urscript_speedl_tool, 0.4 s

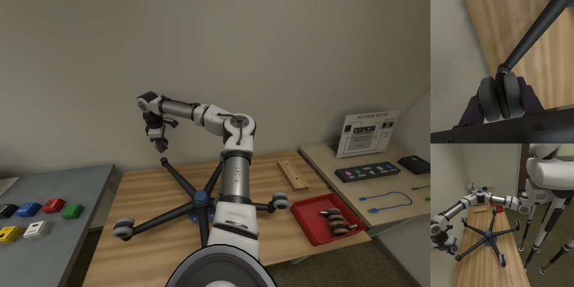R -253 465 508, -1 100 0, 13 0 -99, 44. Base. Camera 1402, 0 66 75, 100 0 0

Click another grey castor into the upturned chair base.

speedl(in_tool([0.005, 0.002, 0.095, 0.00, 0.00, 0.00]), a=5)
rq_move(176)
set_base([0.000, 0.000, 0.000])
